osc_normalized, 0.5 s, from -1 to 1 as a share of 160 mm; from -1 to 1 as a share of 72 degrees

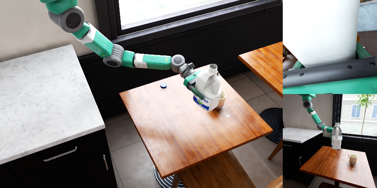R 531 -379 1050, 24 -95 -18, -97 -24 0, 90. Base. Camera -101 -1067 1969, 26 64 -72, 92 -40 -3

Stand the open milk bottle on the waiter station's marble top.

[0.000, 0.000, 0.000, 0.000, 0.000, 0.000, -0.46, -0.322, 0.003, 0.024]
